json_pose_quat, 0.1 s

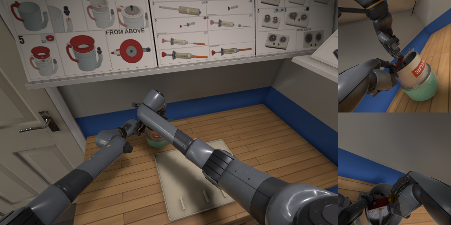R 742 -174 174, 1 1 -100, 87 -50 0, 26, tips 17 27 123, 26 69 124, 6 69 124, -13 40 60. L 722 -72 119, 32 -34 -88, -61 64 -47, 0, tips 35 -77 94, 30 -110 121, 6 -40 65, -13 -37 60. Base. Camera 145 -28 743, 71 -25 -66, -33 -94 0
{"right": {"position": [0.742, -0.174, 0.174], "rotation": [0.005, -0.865, -0.501, -0.006], "gripper": 0.026, "thumb": [0.017, 0.027, 0.123], "index": [0.026, 0.069, 0.124], "middle": [0.006, 0.069, 0.124], "ring": [-0.013, 0.040, 0.060]}, "left": {"position": [0.722, -0.072, 0.119], "rotation": [0.089, -0.362, 0.901, -0.223], "gripper": 0.000, "thumb": [0.035, -0.077, 0.094], "index": [0.030, -0.110, 0.121], "middle": [0.006, -0.040, 0.065], "ring": [-0.013, -0.037, 0.060]}, "base": [0.000, 0.000, 0.000]}

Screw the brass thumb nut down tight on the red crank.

{"right": {"position": [0.744, -0.175, 0.173], "rotation": [0.006, -0.734, -0.679, -0.005], "gripper": 0.027, "thumb": [0.017, 0.025, 0.123], "index": [0.025, 0.069, 0.124], "middle": [0.006, 0.070, 0.124], "ring": [-0.013, 0.040, 0.062]}, "left": {"position": [0.722, -0.070, 0.109], "rotation": [0.084, -0.364, 0.904, -0.207], "index": [0.029, -0.097, 0.124]}, "base": [0.000, 0.000, 0.001]}
